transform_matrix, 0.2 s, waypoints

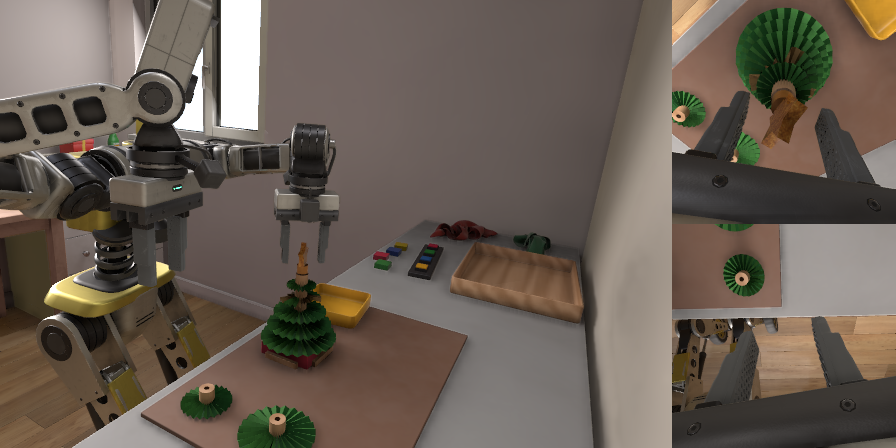R 348 -359 259, 0 0 -100, 0 -100 0, 46. L 438 -82 203, 0 0 -100, 88 48 0, 57. Base. Camera 688 -790 471, -25 93 -26, 96 28 7
right matrix: 1.000 0.000 0.000 0.348 0.000 -1.000 0.000 -0.359 0.000 0.000 -1.000 0.259; gripper: 0.046
left matrix: -0.482 0.876 -0.004 0.438 0.876 0.482 -0.002 -0.082 0.000 -0.004 -1.000 0.203; gripper: 0.057
base: 0.000 0.000 0.000

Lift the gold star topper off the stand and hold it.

right matrix: 1.000 0.000 0.000 0.348 0.000 -1.000 0.000 -0.358 0.000 0.000 -1.000 0.259
left matrix: -0.490 0.871 -0.003 0.438 0.871 0.490 -0.002 -0.082 0.000 -0.004 -1.000 0.203; gripper: 0.006
base: -0.001 0.000 0.000
